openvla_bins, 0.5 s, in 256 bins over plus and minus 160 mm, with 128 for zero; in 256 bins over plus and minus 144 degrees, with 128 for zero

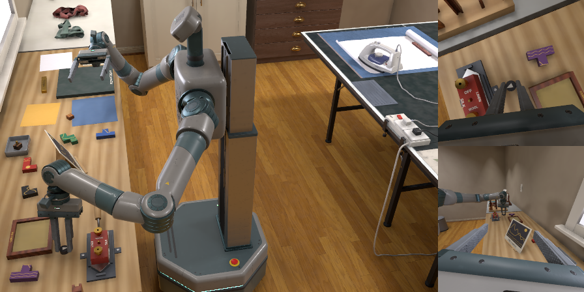R -557 -287 1996, -5 75 -66, -99 4 12, 128. L -503 329 1540, -2 95 31, -100 -2 1, 28. Base. Camera 2016, 1 -81 -58

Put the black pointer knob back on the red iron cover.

128 128 128 128 128 128 255 204 101 124 128 132 131 46 128 128 128
